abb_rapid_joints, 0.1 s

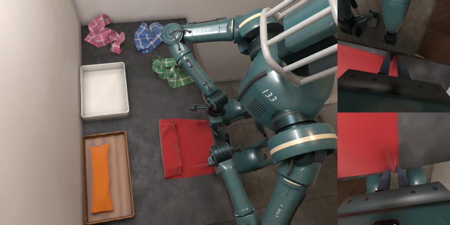R joints 74 17 -108 130 68 -81 116, 199 -29 14, -8 0 -100, 1 -100 0, 19. L joints 34 50 -67 139 -118 101 -99, 209 165 15, -19 0 -98, -1 100 0, 20. Torso joints 320. Camera 511 372 1063, -12 -40 -91, -99 15 6
T_ROB_R: MoveAbsJ [73.8,16.8,-108.3,130.3,67.5,-81.1,116.2], vmax, fine, tool0;
T_ROB_R: g_MoveTo 19.1;
T_ROB_L: MoveAbsJ [33.6,50.1,-66.8,139.4,-118.4,101.4,-98.8], vmax, fine, tool0;
T_ROB_L: g_MoveTo 19.6;
Set_torso [319.8];

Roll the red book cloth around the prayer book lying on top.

T_ROB_R: MoveAbsJ [73.5,16.3,-108.3,129.4,67.8,-81.1,116.0], vmax, fine, tool0;
T_ROB_R: g_MoveTo 16.5;
T_ROB_L: MoveAbsJ [33.5,49.5,-67.0,138.9,-118.5,101.5,-98.7], vmax, fine, tool0;
T_ROB_L: g_MoveTo 16.5;
